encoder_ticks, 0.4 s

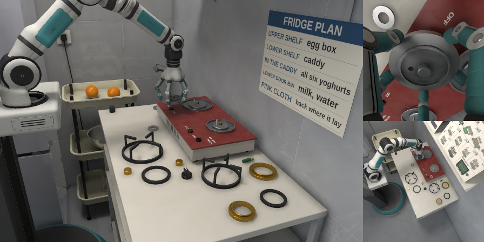R joints -13 38 88 0 55 31, 644 134 139, -1 0 -100, 95 -31 -1, 92, tips 0 -54 146, 52 -17 146, 32 44 146, -32 44 146, -51 -17 146. Torso joints 697. Base. Camera 242 -1101 626, 31 85 -42, 94 -33 2
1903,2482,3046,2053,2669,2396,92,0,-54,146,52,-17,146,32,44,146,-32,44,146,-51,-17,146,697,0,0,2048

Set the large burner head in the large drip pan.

1904,2581,2874,2050,2738,2587,78,0,-37,143,28,-9,141,18,24,141,-18,24,141,-28,-8,141,697,0,0,2048
